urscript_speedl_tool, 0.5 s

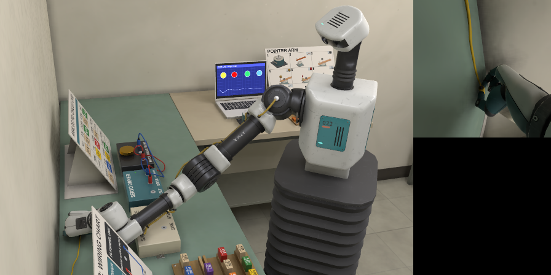R -382 974 1177, -18 68 71, -97 0 -25, 2, tips 18 33 106, 19 58 108, 7 44 69, -10 40 62, -21 40 56. Base. Camera 977, 2 46 89, 100 -4 0

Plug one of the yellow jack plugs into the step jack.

speedl(in_tool([-0.034, -0.003, -0.031, 0.00, 0.00, 0.00]), a=5)
rq_move(255)
set_thumb([0.000, 0.000, 0.000])
set_index([0.000, 0.000, 0.000])
set_middle([0.000, 0.000, -0.009])
set_ring([0.000, 0.002, -0.006])
set_little([-0.002, 0.002, -0.007])
set_base([0.000, 0.000, 0.000])
